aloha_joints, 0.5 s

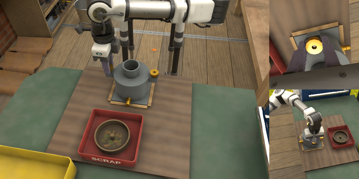R joints -39 103 74 111 71 100 22, 652 -140 126, 0 0 -100, -99 13 0, 28. Torso joints 502. Camera 1198 7 665, -64 -7 -77, -7 100 -3
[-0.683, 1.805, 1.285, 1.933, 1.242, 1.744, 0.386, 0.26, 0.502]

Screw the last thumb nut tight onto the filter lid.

[-0.685, 1.794, 1.276, 1.937, 1.250, 1.751, 1.469, 0.17, 0.501]
